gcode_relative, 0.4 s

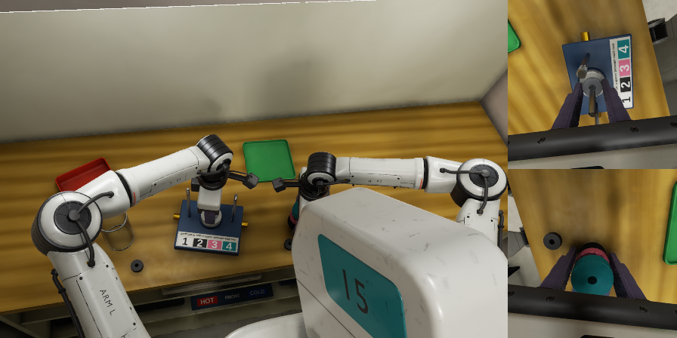R 445 -121 14, 0 0 -100, 96 -26 0, 59. L 478 108 66, 0 0 -100, -96 27 0, 35. Camera 43 187 990, 50 -19 -85, -19 -98 11

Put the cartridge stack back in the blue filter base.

T1 G91 G1 X-0.1 Y0.1 Z-0.2 A0.0 B0.0 C0.0 S54.6
T2 G91 G1 X0.0 Y0.0 Z-3.8 A0.0 B0.0 C0.0 S32.6
